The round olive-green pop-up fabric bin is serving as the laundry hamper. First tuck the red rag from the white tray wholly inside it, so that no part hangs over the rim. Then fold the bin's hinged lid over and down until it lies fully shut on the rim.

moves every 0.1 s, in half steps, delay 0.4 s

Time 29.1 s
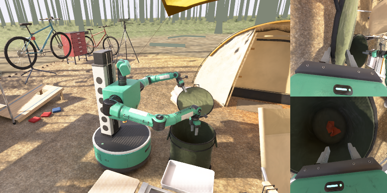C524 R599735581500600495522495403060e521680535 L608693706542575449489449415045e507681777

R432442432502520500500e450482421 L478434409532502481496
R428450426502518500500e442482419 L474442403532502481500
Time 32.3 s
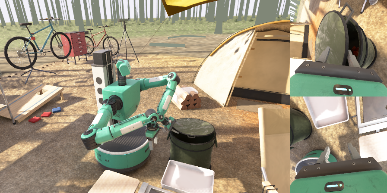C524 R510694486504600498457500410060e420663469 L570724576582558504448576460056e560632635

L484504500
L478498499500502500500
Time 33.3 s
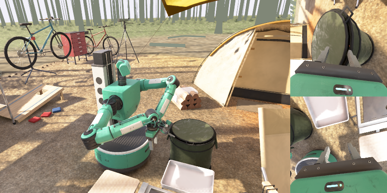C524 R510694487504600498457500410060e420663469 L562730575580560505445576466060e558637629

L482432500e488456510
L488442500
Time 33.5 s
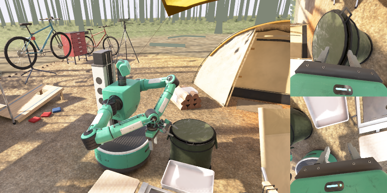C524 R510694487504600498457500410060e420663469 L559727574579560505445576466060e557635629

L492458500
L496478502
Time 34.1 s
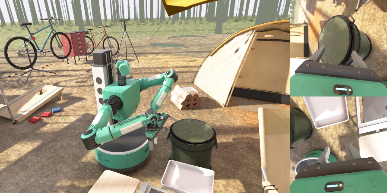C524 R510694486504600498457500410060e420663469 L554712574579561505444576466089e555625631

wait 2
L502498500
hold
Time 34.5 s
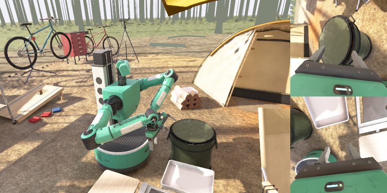C524 R510694486504600498457500410060e420663469 L554711574579560505445576466089e555624631

hold
hold
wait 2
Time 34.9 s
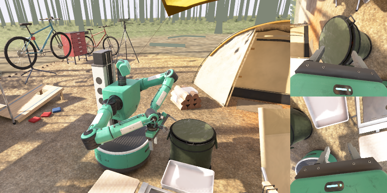C524 R510694486504600498457500410060e420663469 L554711574579560505445576466089e555624631

hold
hold
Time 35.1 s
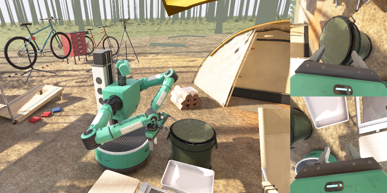C524 R510694486504600498457500410060e420663469 L554711574579560505445576466089e555624631

hold
hold
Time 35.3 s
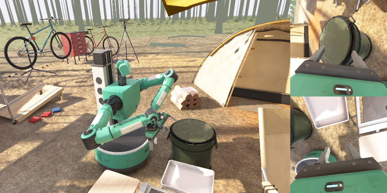C524 R510694486504600498457500410060e420663469 L554711574579560505445576466089e555624631

hold
hold
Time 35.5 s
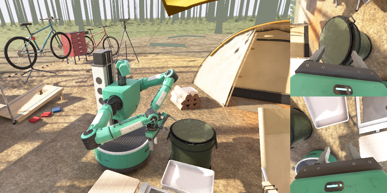C524 R510694486504600498457500410060e420663469 L554711574579560505445576466089e555624632

hold
hold
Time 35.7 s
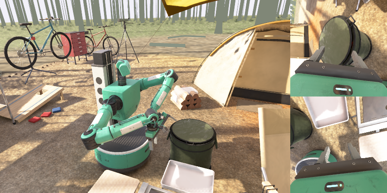C524 R510694486504600498457500410060e420663469 L554711574579560505445576466089e555624632

done
